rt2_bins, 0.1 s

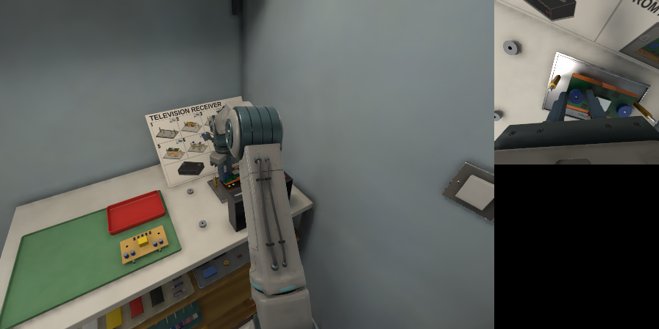R 638 -152 908, 0 0 -100, 45 -89 0, 34. Base. Camera -1 108 1484, 69 -39 -61, -49 -87 0

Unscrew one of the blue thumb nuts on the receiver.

0 128 128 128 128 128 164 208 128 128 128
